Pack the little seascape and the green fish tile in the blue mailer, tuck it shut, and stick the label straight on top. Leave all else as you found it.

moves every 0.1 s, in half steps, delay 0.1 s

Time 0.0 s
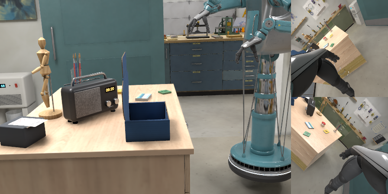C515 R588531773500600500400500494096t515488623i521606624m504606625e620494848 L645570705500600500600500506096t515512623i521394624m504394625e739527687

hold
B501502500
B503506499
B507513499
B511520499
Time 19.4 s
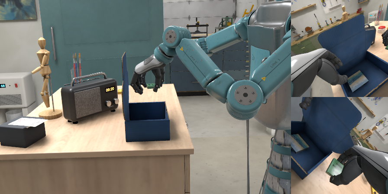C515 R506573579496600500401496489051t514512625i521577625m504578625e566546641 L503559520505591541600498491033t515477625i521429626m504430626e570559459

R481520393501516496500e452508395 L491454457538508495500t500498500i500501500m500501500
R482548416501512498500e473514417 L480456463539508493500
R485576442500508500500 L467460471538508495500i500499500
R490596473 L454466479538506495500
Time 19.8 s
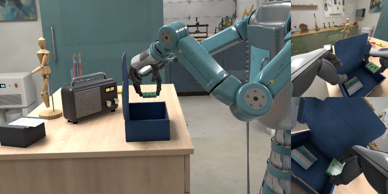C515 R503580559499600501400499499051t514512625i521577625m504578625e560550623 L500549512512576564599497485029t515475624i521431626m504431625e570558456

R493594493 L446470483538506495500
R497578500 L442472485538508495500
R499556502 L440474487535508496500
R500540500 L451478490530504497500
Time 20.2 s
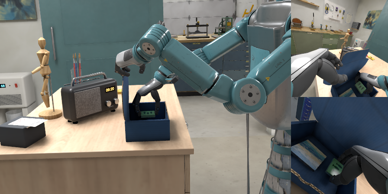C515 R501597557499600500400499500051t514512625i521577625m504578625e563556621 L489542509519555581598499478029t515475625i521431625m504431625e564553460

R500532500t501510499i500494499m500498499 L464484492521502498500
R502520501t500503500i500498500m500499500 L481492496513502499500
Rt500499500i500501500m500501500
Rt500499500i500501500m500501500
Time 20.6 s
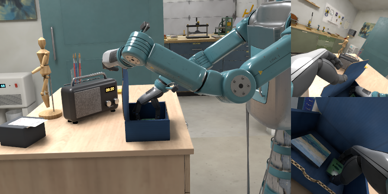C515 R501603557499600500400499500052t514511625i521578625m504579625e564558620 L483539508522543587597501476029t515475625i521431625m504431625e561549463

Rt500498500i500502500m500502500 L500500500
Rt500498500i500502500m500503500
Rt500495500i500507500m500506500
Rt501497500
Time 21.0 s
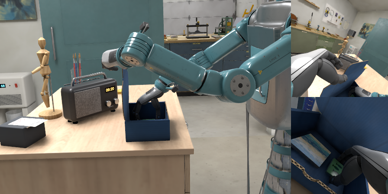C515 R501603557498600500400498500057t514509625i521580625m504582625e564558620 L483538508521544587597501476029t515475625i521431625m504431625e561549463

Rt501499500
hold
hold
hold
R500472500e491484506
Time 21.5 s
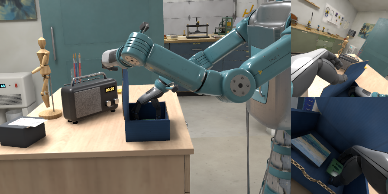C515 R501603557498600500400498500064t515507625i521586625m504586625e564558620 L483538508521544587597501476029t515475625i521431625m504431625e561549463

R503440500 L500502503
R504412501 L500504514
R505400503498500499500t500502500i500498500m500497500 L498510530t500497500i500503500m500503500
R506402516492502501500t500508500i500492500m500492500 L497512545t500494500i500505500m500505500
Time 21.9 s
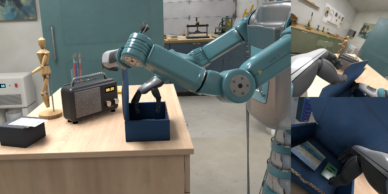C515 R502587557498600499400498500064t515507625i521586625m504585625e561552622 L482539511521544587597500476028t515475625i521432625m504432626e561550464

R505418531482506504500t500511500i500488500m500488500 L498514550m500505500
R503446547474510506500t500511500i500488500m500488500e521494564 L501514547498500499500t500495500i500505500m500506500
R503472558467512506500t500510500i500488500m500488500 L499512536t500495500i500505500m500506500
R502486563464512506500t500510500i500494500m500495500 L500506520501500506500t500495500i500505500m500506500
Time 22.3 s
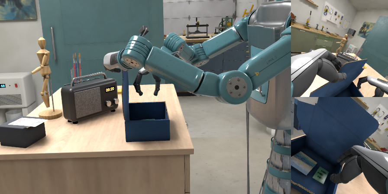C515 R503574565494598482400495506037t515519625i521572626m504571625e565550634 L482542521522544587597500476015t515468625i521438625m504439626e561551469

R502490563463510508500t500509500i500494500m500495500 L501502506501500513500t500495500i500505500m500506500
R500488562464510509500t500501499m500498499 L503498500500500520500t500495500i500505500m500506500e511516491
R502488563464512509500t500506498i500492498m500495499 L503498500500500527500t500495500i500505500m500506500e516516482
R502490563464512506500t500501500i500499500m499500500 L506500499500500534500t500495500i500506500m500505500
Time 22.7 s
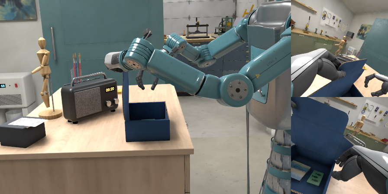C515 R503572577486590458402492516024t515526624i521565625m504566625e577553649 L482542521516546587596513476003t515462625i521443626m504446626e563554467

R501490560464512506500t500507499i500497499m500499500 L507500500500500542500t500495500i500503500
R496488554463512508500t501511498i500495499m500498500 L512502501500500549500t500494498i499504498m500502499
R486488547463512508500t500499500i500501500m501500500 L516502502500500559500t501488495i499508496m500503497
R473488537464512509500t500496501i500504501m500500501 L522506501500500569500t501484493i499512495m500504497e539548503
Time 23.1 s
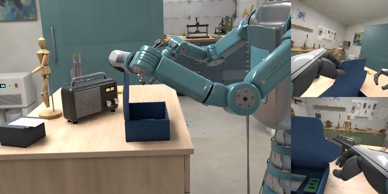C515 R501568588477575437404493526013t516534623i521561624m504564625e590554658 L484543521498549587586545476000t516461625i521443626m504450625e569562468

R466486527464512509500 L524508500501500574500i499513495e542546503
R458486517463512508500 L524512500500500576500t499485494i499514495e540540506
R453486513464512506500 L524518500499502578500m500501500e534530504
R449486513465512507500 L522524501500502576500t496487495m500502500e525522503
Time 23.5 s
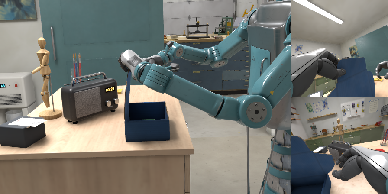C515 R493564592468555423407496536022t515529624i521565625m504565626e592557657 L488544521473541587550583476000t520459624i521441627m504452623e577570468

R451486510465512507500 L518530503499502573500e517514504
R460488508471510506500 L513536502498500572500e506508516
R470494508479508505500 L508542503497500569500t493489496m500501499e493502530
R482498504488504503500 L503542502497500562500e483494534
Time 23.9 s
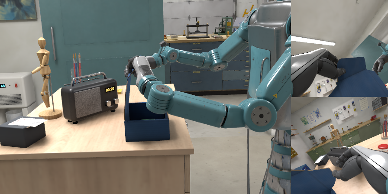C515 R485561593460536416410499543022t515529624i521566625m504565626e590560653 L491547521456522587503597477000t519456623i521439627m504451624e579572471

R492500501 L499540502499500553500t494491497m501504498e475484529
L496532502498500540500i499519493m501506497e476482517
L496524502497502525500
L496514502496502502500
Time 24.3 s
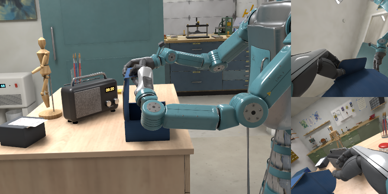C515 R484561594459534415410500543022t515529624i521566625m504565626e590561653 L491552521451507587473593477000t517458624i522443626m504449625e575569475

L499504502498502486500t495489495i498514494m501508495
L500496503498500469500
L499488502498500454500t496491496i499510496m500506497e525514471
L497482500500502446500t499496499i501502500m500502500e523508455
